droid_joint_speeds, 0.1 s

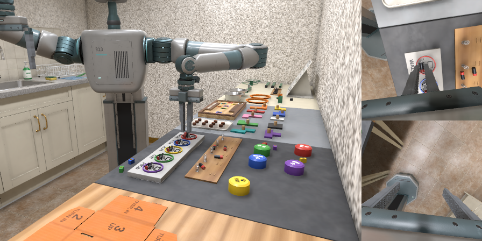R joints 128 56 -100 123 -61 97 -112, 441 -279 316, 0 0 -100, 0 -100 0, 128. L joints 82 75 -91 144 -99 87 47, 365 343 53, 0 0 -100, 38 92 0, 17. Torso joints 696. Base. Camera 1416 322 387, -96 0 -27, 0 100 0

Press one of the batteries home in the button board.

[0.00, 0.00, 0.00, 0.00, 0.00, 0.00, 0.00, 0.00, -0.01, 0.04, 0.01, 0.06, -0.08, -0.03, 0.02, 1.00, 0.000, 0.000, 0.000, 0.00]
